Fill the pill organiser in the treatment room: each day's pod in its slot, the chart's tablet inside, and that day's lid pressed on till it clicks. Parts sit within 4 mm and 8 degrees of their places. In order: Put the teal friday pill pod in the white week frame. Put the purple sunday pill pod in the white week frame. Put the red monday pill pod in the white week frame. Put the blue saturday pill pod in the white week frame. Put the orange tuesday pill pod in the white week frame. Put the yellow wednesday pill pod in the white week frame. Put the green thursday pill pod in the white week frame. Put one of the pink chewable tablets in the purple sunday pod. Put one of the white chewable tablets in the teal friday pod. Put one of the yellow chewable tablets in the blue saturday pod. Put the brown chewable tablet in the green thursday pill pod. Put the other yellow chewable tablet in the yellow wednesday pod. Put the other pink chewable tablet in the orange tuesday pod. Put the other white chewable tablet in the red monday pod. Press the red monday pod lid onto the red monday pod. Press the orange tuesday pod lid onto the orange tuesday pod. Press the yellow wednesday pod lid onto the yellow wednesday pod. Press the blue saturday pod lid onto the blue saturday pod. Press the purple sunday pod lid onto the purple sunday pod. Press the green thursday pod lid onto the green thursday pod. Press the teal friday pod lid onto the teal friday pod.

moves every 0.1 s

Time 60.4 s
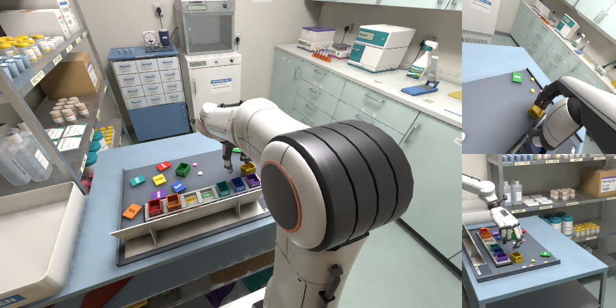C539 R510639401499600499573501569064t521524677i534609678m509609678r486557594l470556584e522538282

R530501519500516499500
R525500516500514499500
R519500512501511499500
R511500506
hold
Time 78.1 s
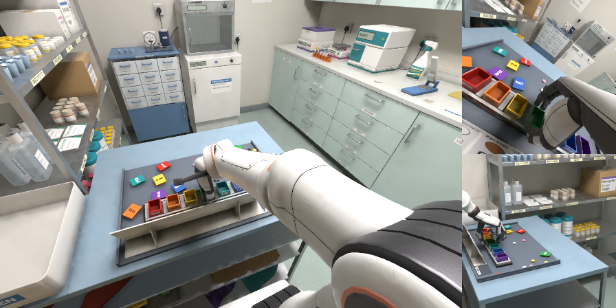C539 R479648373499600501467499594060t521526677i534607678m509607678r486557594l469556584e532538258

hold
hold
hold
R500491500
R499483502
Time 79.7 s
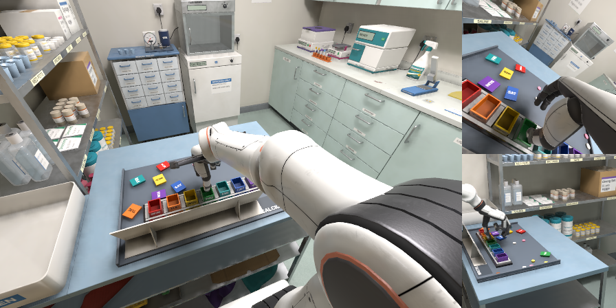C539 R476640380499600501467499594061t526527677i534610678m509609679r486557594l469556584e530537262

Rt573569468i504576476m499576492r494538569l495511542
Rt551590444i502571467m498584479r487611566l482559562
Rt496590436i500542474m497567471r490639522l468606534
Rt480557457i500517486m498531480r495609477l478603495
Rt488524480i501511489m499515488r502535482l492549485
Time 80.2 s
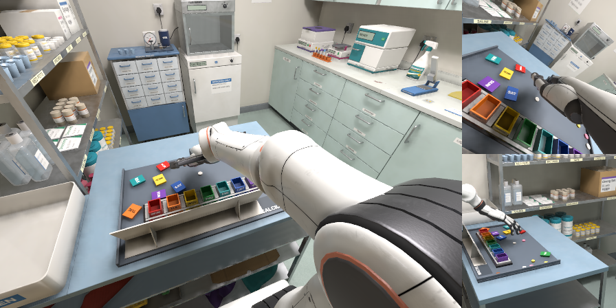C539 R476640381499600501467499594038t585641610i537695647m506706656r475690652l442653639e530537262

Rt499501499i496493507m499498502r501504497l500514490
Rt500479513i487450533m498446525r502463521l501490507
Rt486459520i487399540m500376507r505404515l509446517
Rt468442513i493388522m503367456r509370466l522399490
Rt454438497i499419501m504413428r508403430l523406451
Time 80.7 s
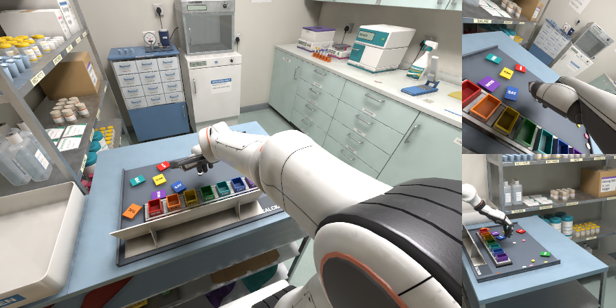C539 R476640380500600500467500594000t568608625i524607683m506590660r481597662l460607646e530537262

Rt465457491i501463494r505459437l509448439
Rt480480491r501495473l506489463
Rt492494496i500496499m500499495r500499491l505501489
R502500501t496496497i500496499r500501494l502500497
R509500505i500498500m500500499
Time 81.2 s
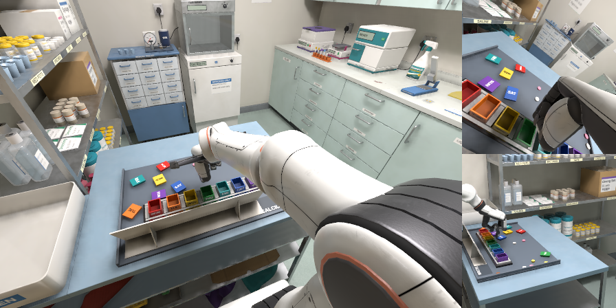C539 R477640381499600501467499594000t531565616i524569677m508562605r486557596l468555586e530537262

R518501511499500501500i500498499l500500499
R529502517i500499500
R536503522500500501500i500501501
R541503525500500502500
R542504526
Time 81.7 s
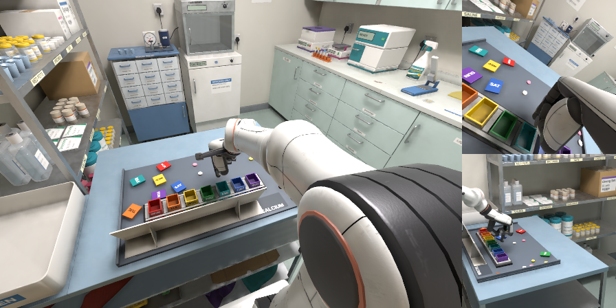C539 R492642390497600499467500594000t530562614i525567677m509562605r486557594l468555585e527537268

R543504526500500501500
R542504525
R542503525500500500500
R542503525499500501500
R543504526
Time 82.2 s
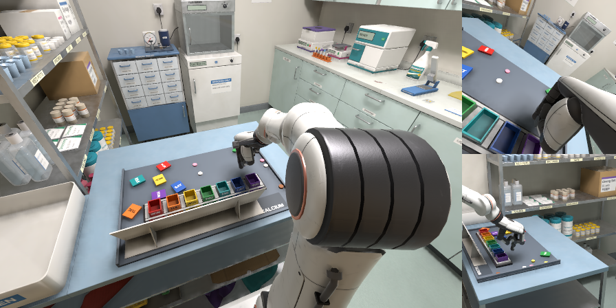C539 R515644404494600497466500594000t530562614i525567676m509562605r486557594l468555585e528538282

R542504526500500501500
R539503524
R536503521500500500500
R530503517500500500500
R522502513
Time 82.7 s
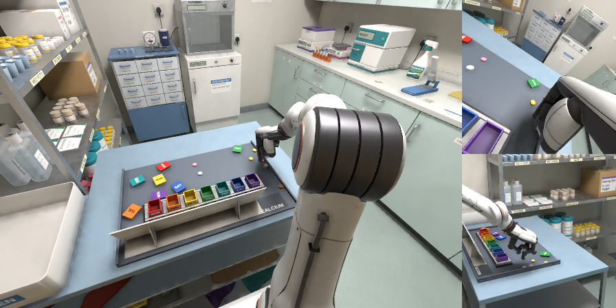C539 R535646416491600496466501594000t530562614i525567676m509562605r486557594l468555585e533541298

R512500507
hold
hold
hold
hold
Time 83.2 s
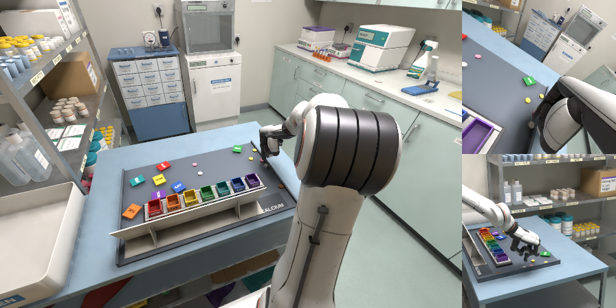C539 R539646419492600496466501594000t530562614i525567676m509562605r486557594l468555585e535542300

hold
hold
R499499498
hold
hold
hold
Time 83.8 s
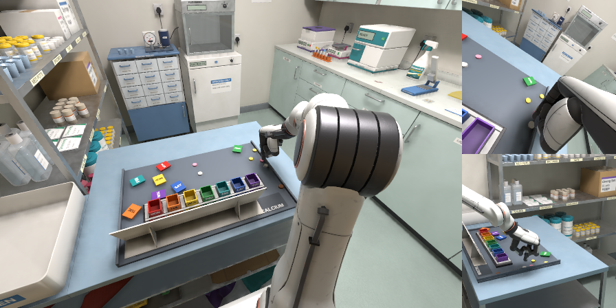C539 R538646418492600497466500594000t530562614i525567676m509562605r486557594l468555585e534542299

R499508502
R498517504
R498518503
R499512502
R502506498
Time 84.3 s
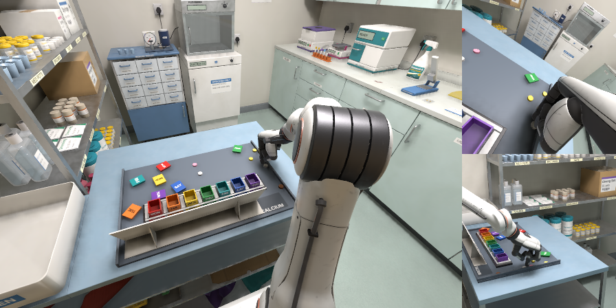C539 R538654420492600496466501594000t530562614i525567676m509562605r486557594l468555585e535544303

R504501494
R506498492
R507498491
R506499490
R504500489
